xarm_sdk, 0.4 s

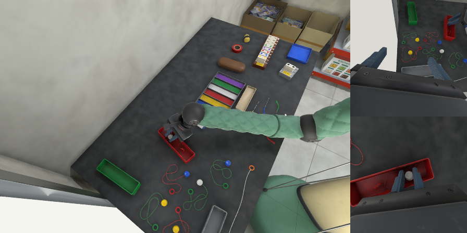R 685 -520 32, 50 -7 -86, 33 -91 26, 23. L 721 -73 177, 44 -64 -63, -86 -50 -10, 110. Camera 709 -199 782, -9 -48 -87, -96 27 -5
right.set_servo_cartesian([685.0, -520.3, 31.7, 163.5, -25.6, 26.9])
right.set_gripper_position(175)
left.set_servo_cartesian([720.8, -73.4, 176.7, -171.4, -50.4, -66.7])
left.set_gripper_position(850)

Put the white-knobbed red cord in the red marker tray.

right.set_servo_cartesian([684.5, -520.2, 28.7, 163.5, -25.6, 26.9])
right.set_gripper_position(260)
left.set_servo_cartesian([720.7, -73.8, 176.6, -171.4, -50.5, -66.8])
